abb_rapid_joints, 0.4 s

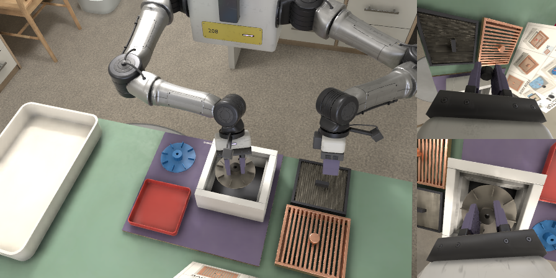R joints 87 3 -89 88 -121 77 67, 558 130 126, 47 18 -86, 35 -94 0, 29. L joints 82 66 -71 112 -110 90 134, 532 380 187, 39 12 -91, 92 0 39, 23. Torso joints 296. Base. Camera 1107 296 1062, -54 -23 -81, -29 95 -8
T_ROB_R: MoveAbsJ [87.1,3.0,-89.3,87.7,-120.8,77.3,67.2], vmax, fine, tool0;
T_ROB_R: g_MoveTo 28.8;
T_ROB_L: MoveAbsJ [81.6,66.0,-70.9,112.0,-110.1,90.1,134.4], vmax, fine, tool0;
T_ROB_L: g_MoveTo 23.1;
Set_torso [295.7];
Set_base [0.0,0.0,0.0];

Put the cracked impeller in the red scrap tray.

T_ROB_R: MoveAbsJ [87.9,11.8,-87.5,87.5,-118.2,75.7,60.4], vmax, fine, tool0;
T_ROB_R: g_MoveTo 0.0;
T_ROB_L: MoveAbsJ [81.6,66.1,-70.8,112.0,-110.0,90.2,134.4], vmax, fine, tool0;
T_ROB_L: g_MoveTo 0.0;
Set_base [0.0,0.1,0.0];
